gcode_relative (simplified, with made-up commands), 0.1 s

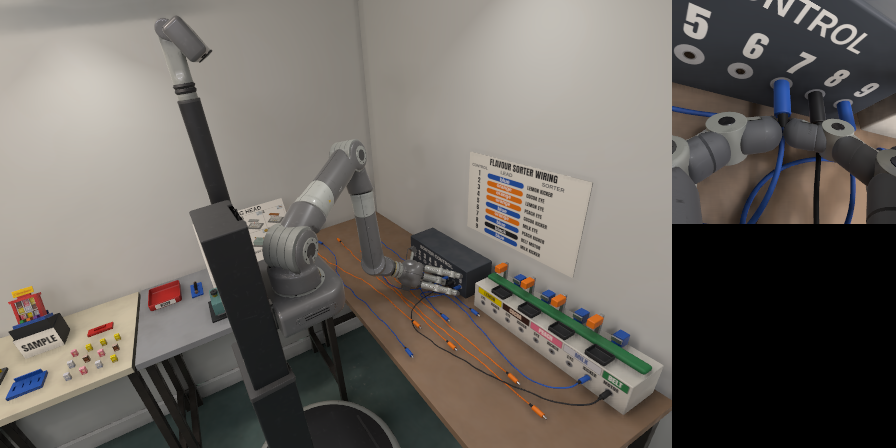R 607 41 37, 81 -34 -47, -10 -88 47, 0, tips 0 -14 158, 30 99 175, 0 10 160, -30 101 174. Base. Camera -148 -779 882, 36 82 -45, 88 -46 -14

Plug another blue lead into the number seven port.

G91 G1 X-3.9 Y0.8 Z-0.5 A0.0 B0.0 C0.0 S0.0
M100 (thumb) 0.0 -3.6 0.8
M100 (index) 0.0 8.4 -5.2
M100 (middle) 0.0 5.7 2.0
M100 (ring) 0.0 8.8 -5.4
